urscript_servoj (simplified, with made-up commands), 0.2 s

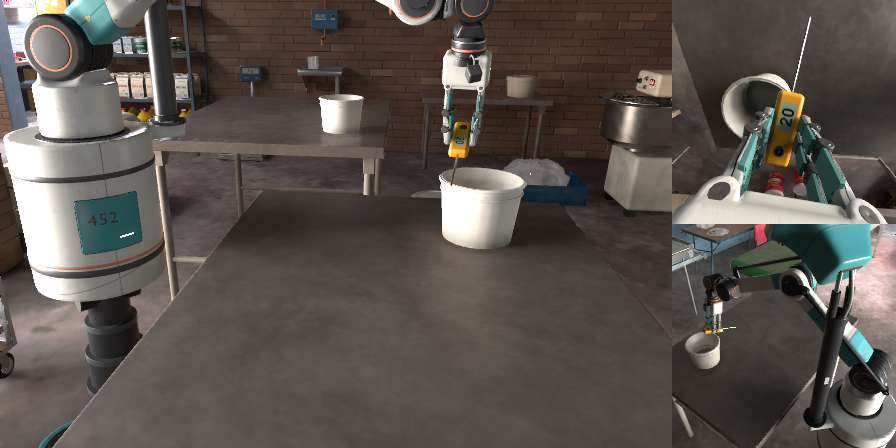R joints -46 53 114 10 88 101, 549 607 246, -10 14 -98, -82 -57 0, 37. Torso joints 256. Camera 1251 -258 466, -74 57 -36, 61 79 1
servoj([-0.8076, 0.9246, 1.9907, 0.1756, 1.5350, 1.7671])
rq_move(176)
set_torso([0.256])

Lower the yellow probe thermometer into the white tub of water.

servoj([-0.8509, 0.9937, 1.9143, 0.2190, 1.5165, 1.7985])
rq_move(197)
